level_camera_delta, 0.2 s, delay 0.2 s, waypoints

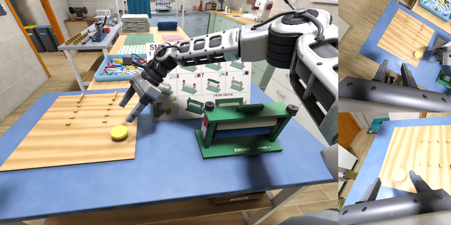R -137 299 367, -63 70 -34, -47 1 88, 76. L -329 57 174, -16 91 39, 92 0 39, 35. Base. Head -23 40. Camera 1280, 0 64 77, 100 0 0

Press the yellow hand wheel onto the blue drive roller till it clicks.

R480530497506498491500 L500500500500500500500 B500500500 E501500
